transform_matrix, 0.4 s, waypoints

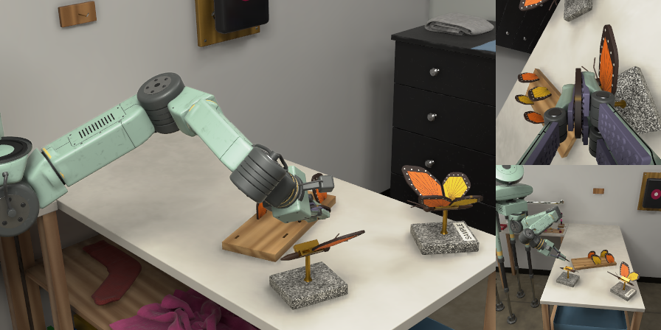R 805 -103 205, 51 61 -61, -2 -70 -71, 4. Camera 534 -1388 852, 11 92 -39, 99 -13 -4
matrix: 0.861 -0.015 0.508 0.805 -0.371 -0.701 0.608 -0.103 0.347 -0.713 -0.609 0.205; gripper: 0.004

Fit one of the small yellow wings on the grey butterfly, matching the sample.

matrix: 0.932 0.152 0.329 0.790 -0.170 -0.618 0.768 -0.128 0.320 -0.772 -0.550 0.156; gripper: 0.000
